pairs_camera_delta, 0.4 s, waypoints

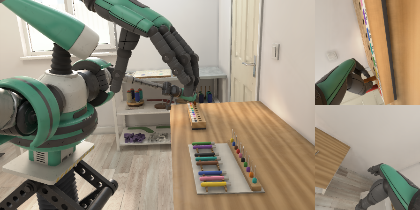R -8 -30 418, 5 96 28, 97 2 -26, 96, tips 15 -12 123, 21 106 124, 4 106 125, -13 107 122, -28 104 102. L 223 -22 1667, 43 23 87, -89 -8 45, 3, tips 16 -35 124, 16 -59 126, 7 -45 62, -10 -43 56, -22 -42 51. Base. Camera 522, -5 -96 -28

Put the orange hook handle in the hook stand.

R: position x=+0 y=+0 z=+0 | L: position x=+0 y=+0 z=+0 grip=+3 thumb thumb_x=+0 thumb_y=+3 thumb_z=+0 index index_x=+0 index_y=-2 index_z=+0 middle middle_x=+0 middle_y=+0 middle_z=+0 ring ring_x=+0 ring_y=+0 ring_z=+0 little little_x=+0 little_y=+0 little_z=+0 | base forward=+0 left=+0 turn_left=+0.0
